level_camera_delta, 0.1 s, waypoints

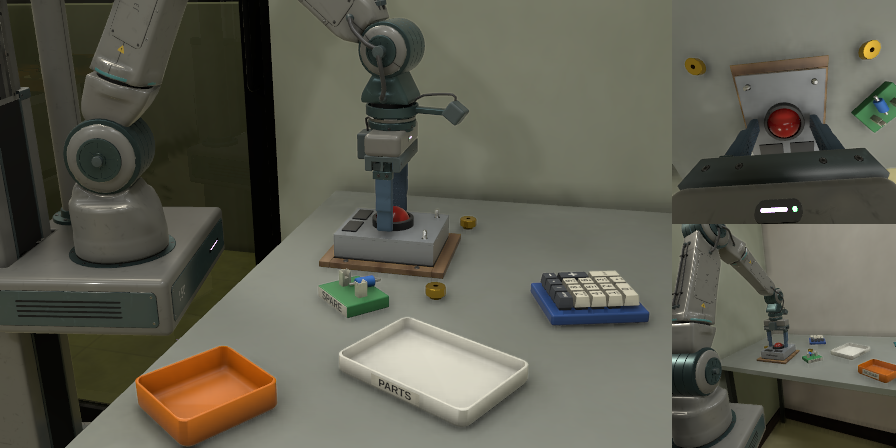R 70 336 992, 0 100 0, -31 0 -95, 72. Camera 396, -1 33 94, 100 3 0

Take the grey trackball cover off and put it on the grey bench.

R500500500500499500493
